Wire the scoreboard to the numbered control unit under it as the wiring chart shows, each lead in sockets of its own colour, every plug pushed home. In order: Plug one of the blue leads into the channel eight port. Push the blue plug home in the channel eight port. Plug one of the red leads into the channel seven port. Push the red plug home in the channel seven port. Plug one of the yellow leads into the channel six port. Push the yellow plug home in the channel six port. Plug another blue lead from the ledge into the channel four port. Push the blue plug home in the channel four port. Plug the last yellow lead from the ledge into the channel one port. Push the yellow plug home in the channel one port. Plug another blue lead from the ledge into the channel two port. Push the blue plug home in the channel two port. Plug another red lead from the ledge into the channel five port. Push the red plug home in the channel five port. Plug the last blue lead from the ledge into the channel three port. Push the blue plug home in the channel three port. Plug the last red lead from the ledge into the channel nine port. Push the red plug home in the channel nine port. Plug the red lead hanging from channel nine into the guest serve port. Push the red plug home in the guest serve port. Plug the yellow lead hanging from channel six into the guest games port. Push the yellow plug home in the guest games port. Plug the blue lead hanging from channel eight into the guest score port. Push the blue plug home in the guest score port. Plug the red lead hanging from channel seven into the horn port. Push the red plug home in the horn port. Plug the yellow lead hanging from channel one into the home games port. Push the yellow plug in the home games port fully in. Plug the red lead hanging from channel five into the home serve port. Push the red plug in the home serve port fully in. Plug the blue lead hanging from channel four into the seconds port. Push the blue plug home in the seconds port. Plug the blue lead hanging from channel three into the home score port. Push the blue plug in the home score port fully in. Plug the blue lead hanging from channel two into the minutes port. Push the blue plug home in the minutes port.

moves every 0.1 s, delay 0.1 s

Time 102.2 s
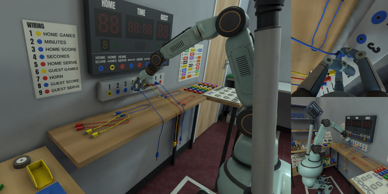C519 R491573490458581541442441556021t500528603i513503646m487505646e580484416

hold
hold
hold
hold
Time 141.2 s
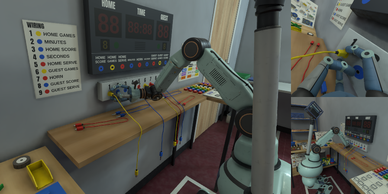C519 R458575463405500469469500595039t500529602i523513647m477513647e557509443

hold
hold
hold
hold
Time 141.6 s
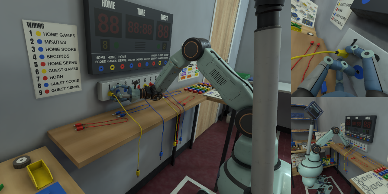C519 R458575463405500469469500595038t500528602i523513647m477513647e557509443

hold
hold
hold
hold
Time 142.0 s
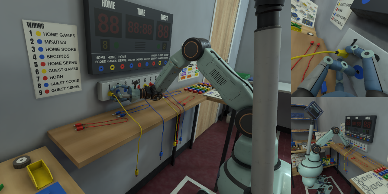C519 R458575463405500469469500595039t500529602i523513647m477513647e557509443

hold
hold
hold
hold
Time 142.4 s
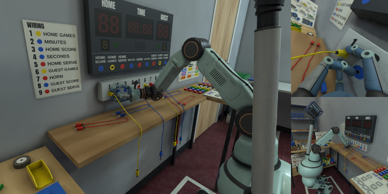C519 R458575463405500469469500595038t500529602i523513647m477513647e557509443

hold
hold
hold
hold
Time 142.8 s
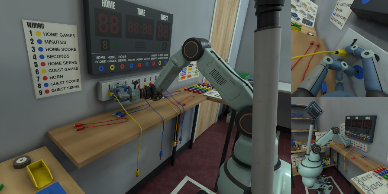C519 R458575463405500469469500595039t500529602i523513647m477513647e557509443

hold
hold
hold
hold
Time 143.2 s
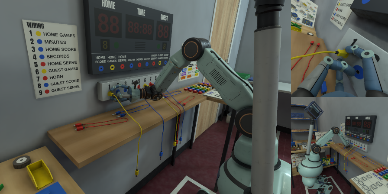C519 R458575463405500469469500595039t500529602i523513647m477513647e557509443

hold
hold
hold
R504499502
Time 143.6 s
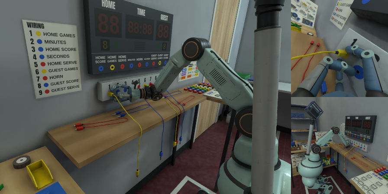C519 R458575463405500469469500595038t500529602i523513647m477513647e557509443

R509497503502499500500
R516490501505497499500
R521481497510495499500
R527472491516492498500
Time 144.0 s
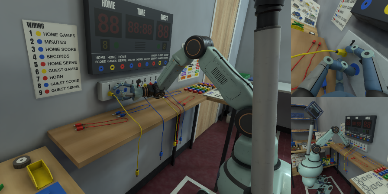C519 R463572464406502466466495594039t500529602i523513647m477513647e560507442

R530465486521488497500
R529464484525486497500
R526467484528485498500
R521474488529483498500
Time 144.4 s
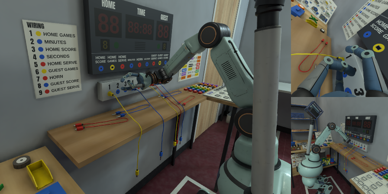C519 R476558457413519454451468581039t500528602i523513647m477513647e571494434

R518482492530482498500
R513493497530483499500
R508503501530483500500
R503514504529482500500
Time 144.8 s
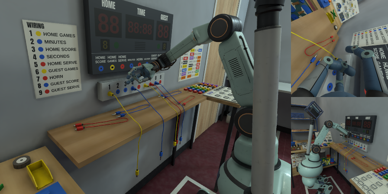C519 R483553454426543448433440545039t500529602i523513647m477513647e578488426

R499524507528482500500
R494534510528482500500
R491541512528483501500
R489548513526484501500
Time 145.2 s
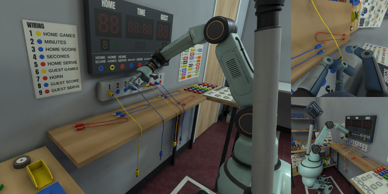C519 R482566458440565453427431498039t500529602i523513647m477513647e574490428

R488553513524485501500
R488550510519488500500
R491543508514491500500
R495530505508495500500
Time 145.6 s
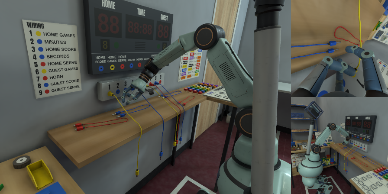C519 R478587463449578464432437461039t500529602i523513647m477513647e566496432

R498519502504499500500
R499509500502500500500
hold
R500500500
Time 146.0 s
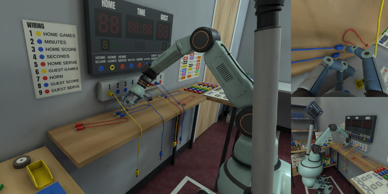C519 R477595464450580467434440456039t500529602i523513647m477513647e563499434

hold
R500501500
R497505498
R494511497
R492516497
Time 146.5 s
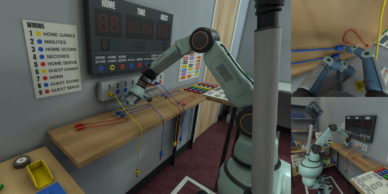C519 R476596463450580467433440456039t500528602i523513647m477513647e562499434

R493518498500499500500
R497515498
R499509500
R500505500
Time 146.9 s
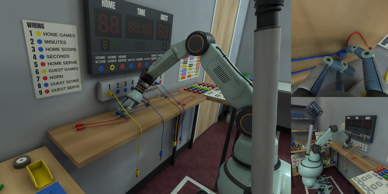C519 R474603462451580466434440455039t500529602i523513647m477513647e559503436

Rm500500499
hold
hold
Ri493496501m506496501
Ri490495498m508495499
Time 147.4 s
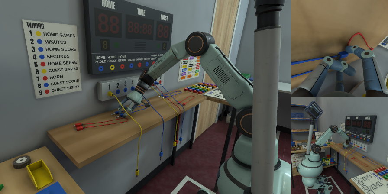C519 R474604463450580466434440455038t500529602i523513647m477513646e558503437

Ri490494498m509495499
Ri488492495m510494497
Ri489492495m510494497
Ri489491494m509493497
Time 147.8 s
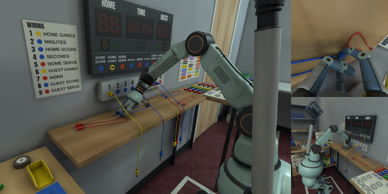C519 R474603463450580466434440455025t500529602i514509646m486509646e558503436

Ri489491494m510493496
Ri488491493
hold
Ri488493494
hold
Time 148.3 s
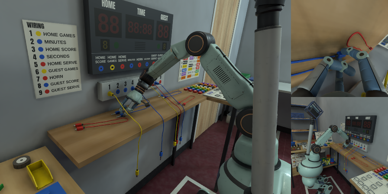C519 R474603462450580466434440455023t500529602i513505645m486507646e559503436

hold
R505496506
R510490510
R511487511500501500500
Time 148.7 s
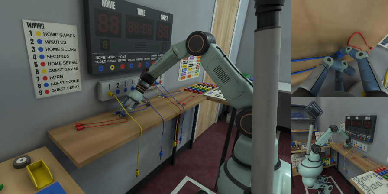C519 R475602464450580466434440455021t500529602i512502645m486503646e559503437

R511487507
R511480501500504501500
R513469493499507502500
R517457487499510502500
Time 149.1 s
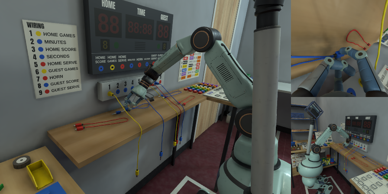C519 R480594466448579468433439459021t500528602i512501645m486502646e564499435

R520448485498512503500
R520442485498513504500
R517438488498513503500
R511436493498512503500
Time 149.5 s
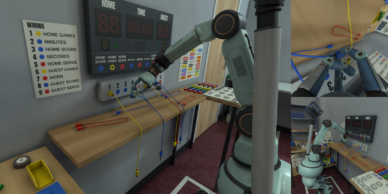C519 R488570460438576477430434473021t500529602i512501645m486502646e579485421

R506434498498510503500
R502433501499509502500
R500433502499509502500
R500431502499508503500
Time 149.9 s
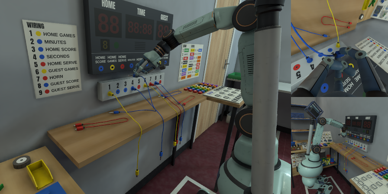C519 R490542459433573486429431485021t500529602i512501645m486502646e591479408

R500431502500508503500
R500432502500507502500
R500436502500507502500
R500440502500506502500
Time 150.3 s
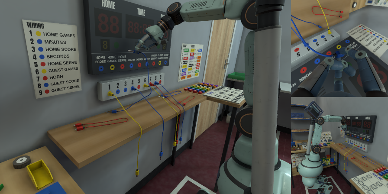C519 R490512460429570494430429493021t500529602i512501645m486502646e596477404

R500446502500505502500
R500455502500505502500
R499461501500504502500
R500466500500503502500
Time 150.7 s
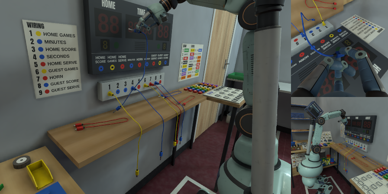C519 R490489461427569500431427499021t500529602i512501645m486502646e594478405

R500469500500502501500
R501472500500502501500
R502474499
R505477495500499501500
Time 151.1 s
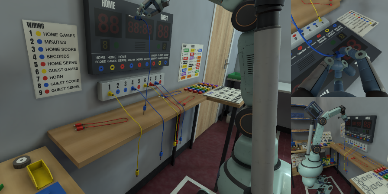C519 R490476461426568502432426501021t500528602i512501645m486502646e591479409

R509481491500497500500
R513486487499494499500
R516490483499492499500
R519493481500490499500
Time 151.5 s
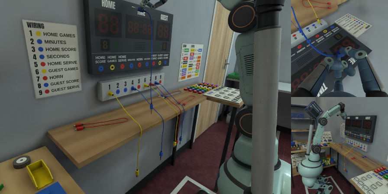C519 R494468457427568497432427497021t500529602i512501645m486502646e589480411

R520495479500489498500
R520495478500489498500
R519497478500489498500
R518497476501490497500
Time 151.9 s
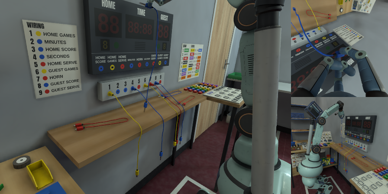C519 R503466447429569486432428487021t500529602i512501645m486502646e592478407

R517498475501491497500
R515499475501494495500
R514499475501498493500
R511501478502502491500
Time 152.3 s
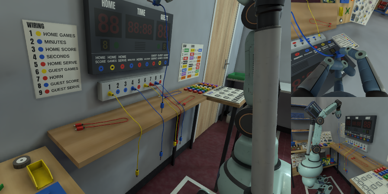C519 R510465436435574480430432478021t500529602i512501645m486502646e596477403

R508505481503505490500
R503513485503507489500
R500522489502509488500
R496534492502509487500
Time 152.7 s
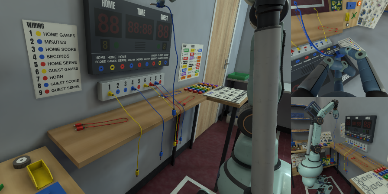C519 R513470428446583488419445482021t500529602i512501645m486502646e600477402

R494544495502509488500
R493552497502510489500
R494556498502512490500
R494556502501515493500
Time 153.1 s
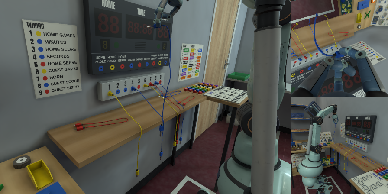C519 R511490426460592497408460494021t500528602i512501645m486502646e605476402

R494555506500518497500
R493553512501522502500
R491552517502524506500
R487555521502525508500
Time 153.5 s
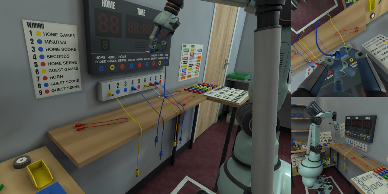C519 R508514430464593509409462520021t500529602i512501645m486502646e611476401

R484558523503525509500
R481558524504522508500
R478559525504520507500
R474557525504518506500
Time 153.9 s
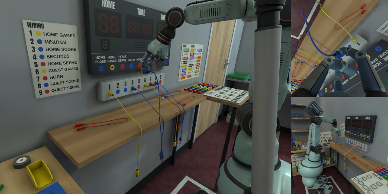C519 R501539441460588527426452547021t500529602i512501645m486502646e611476401

R472556525504516506500
R470550526504513505500
R469544527503511504500
R469534527502507503500
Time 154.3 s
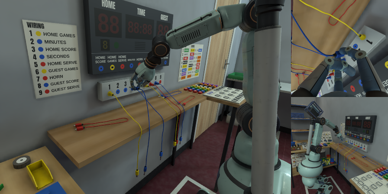C519 R489563452462583540441445559021t500529602i512501645m486502646e594478405

R471527526501504502500
R476517522501502501500
R481510518
R487505513
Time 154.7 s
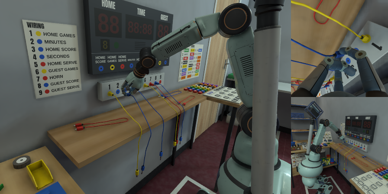C519 R478573462463582543445443562021t500529602i512501645m486502646e577483411

R492503508
R497501504
hold
hold
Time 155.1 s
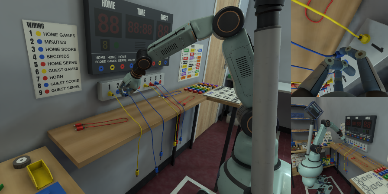C519 R475574465463582543446443561021t500528602i512501645m486502646e573485413

hold
hold
hold
hold
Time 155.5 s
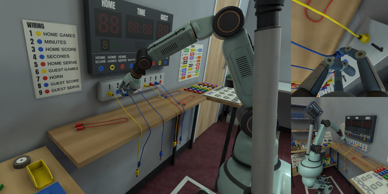C519 R475574465463582543446443561021t500529602i512501645m486502646e573485412

hold
hold
hold
hold
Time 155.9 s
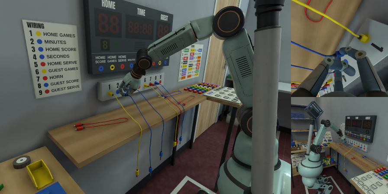C519 R475574465462582543446443561021t500529602i512501645m486502646e573485412

hold
hold
hold
hold
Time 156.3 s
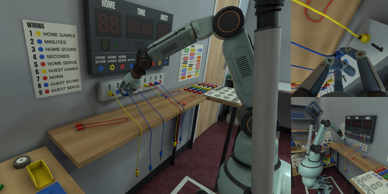C519 R475574465462582543446443561021t500529602i512501645m486502646e573485412

R495499502502506502500
R491499504503510504500
R492500504503507503500
R495500504
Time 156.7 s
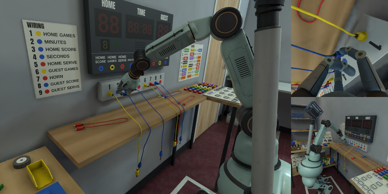C519 R473574466464580549453439564021t500529602i512501645m486502646e571486413

R497499503
R497500503
R497500503
R497500503
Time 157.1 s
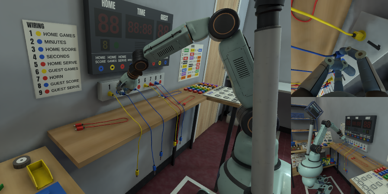C519 R472574468464579550454439564021t500528602i512501645m486502646e569487413

R498500501
hold
hold
hold
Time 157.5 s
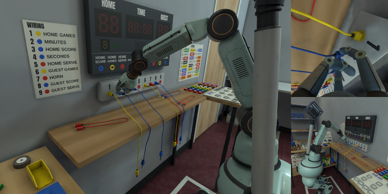C519 R471574468464579550454439564021t500529602i512501645m486502646e568487413

hold
hold
hold
hold
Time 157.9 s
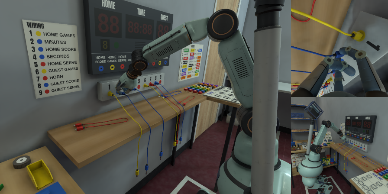C519 R471574468464579550454439564021t500529602i512501645m486502646e568487413

hold
hold
hold
hold
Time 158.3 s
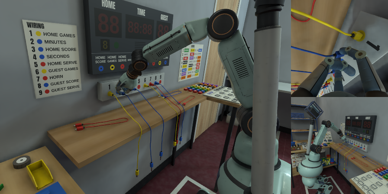C519 R471574468464579550454439564021t500529602i512501645m486502646e568487413

hold
hold
R497500503
R494500505
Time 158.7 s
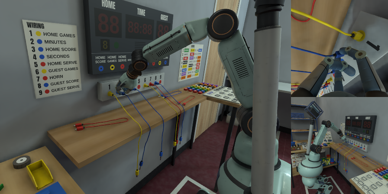C519 R471574468464579550454439564021t500529602i512501645m486502646e568487413

R493499506
R493498507
R495499505
hold
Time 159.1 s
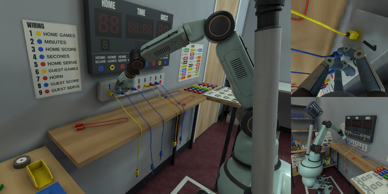C519 R468573471464579550454439564020t500528602i511497642m485502646e566489414

hold
hold
hold
hold
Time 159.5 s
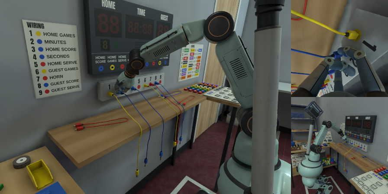C519 R468573471464579550454439564020t500529602i511497643m485502646e566489414

hold
hold
Ri506504499m494504499
hold
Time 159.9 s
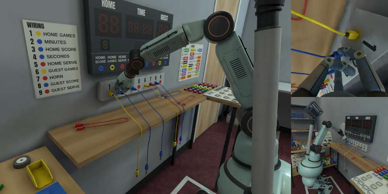C519 R468573471464579550454439564021t500529602i511497643m485502646e566489414

Rt500499498i506504499m494504499
Rt500499497i506504499m493505500
Ri509509503m494506501
Ri508511504m497506501
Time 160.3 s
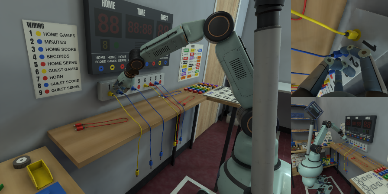C519 R468573471464579550454439564030t500528600i518502641m478508645e566489415

Ri504509504m500504501
Rt500500501i501505503m501502501
Ri500503502m501501501
Rt500501502
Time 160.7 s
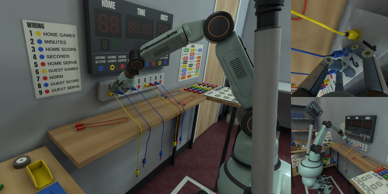C519 R468573471464579550454439564038t500528600i524512646m476513646e566489415

Rt500501502
Ri499500500
Rt500500501
hold
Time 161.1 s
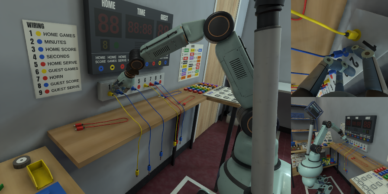C519 R468573471464579550454439564039t500529602i523513647m477513647e566489415

hold
hold
hold
hold
